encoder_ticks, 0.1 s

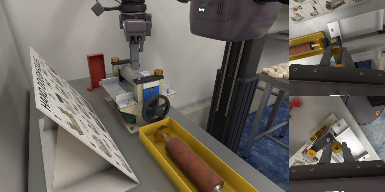R joints 139 26 -129 124 -54 28 -53, 389 -103 225, 0 1 -100, -83 56 0, 26. L joints 121 19 -116 98 -72 26 147, 479 66 227, 0 0 -100, -33 -94 0, 26. Torso joints 786. Base. Camera 696 526 391, -42 -78 -47, -88 48 -1
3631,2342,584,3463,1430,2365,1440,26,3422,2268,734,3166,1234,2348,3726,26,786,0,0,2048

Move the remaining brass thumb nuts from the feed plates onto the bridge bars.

3629,2355,584,3456,1417,2371,1136,18,3416,2290,750,3184,1217,2336,3831,18,785,0,0,2048
